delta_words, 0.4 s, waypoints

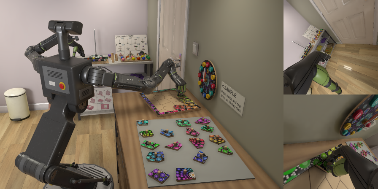R 273 698 1623, 0 100 -1, 76 0 -65, 6, tips 15 37 124, 24 58 125, 7 57 126, -10 41 59, -21 40 54. L -494 514 1905, 0 100 0, -49 0 -87, 96, tips 15 12 123, 21 -106 124, 4 -106 125, -13 -107 122, -28 -104 102. Base. Camera 748, 0 40 92, 100 0 0

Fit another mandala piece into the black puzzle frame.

R left 1 down 2 away 2 ccw 2 close 6t501506498i500499500m500495498r500500500l501500501 L right 0 B500500500
